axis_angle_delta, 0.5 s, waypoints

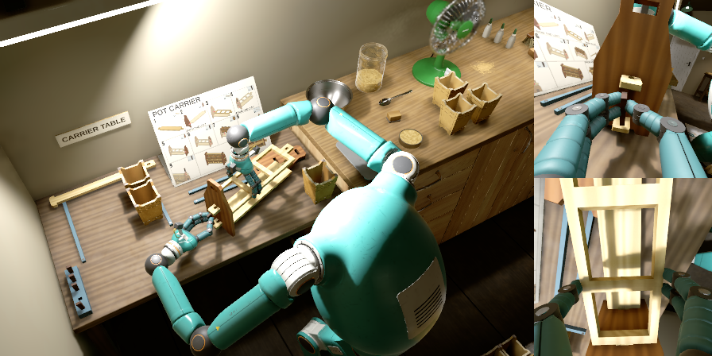R 487 68 125, 1 -3 -100, -99 -11 0, 106, tips 0 -64 145, 12 59 147, -12 59 147. L 477 237 88, 16 -99 -6, -98 -16 12, 1, tips 0 10 144, 12 -8 146, -12 -8 147. Base. Camera -416 754 1443, 49 -44 -75, -68 -73 -2

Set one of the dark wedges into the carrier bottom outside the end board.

right position: 0.0 0.0 0.1; rotation: -0.99 0.00 0.11 0.1; gripper: 9.0; thumb: 0.0 3.6 -0.1; index: 0.0 -3.1 0.0; middle: 0.0 -3.1 0.0
left position: 0.8 -2.2 -0.8; rotation: -0.13 0.99 -0.01 8.6; gripper: 0.0; thumb: 0.0 -2.8 -1.8; index: 0.0 2.1 -1.2; middle: 0.0 2.5 -1.4
base: 0.0 0.0 0.0
